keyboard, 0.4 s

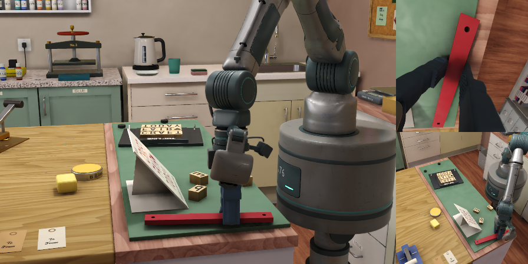R 64 401 909, 1 99 -12, 6 -12 -99, 27. Base. Camera 429, 0 24 97, 100 0 0

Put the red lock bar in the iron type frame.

> d1 r58 w1 x27
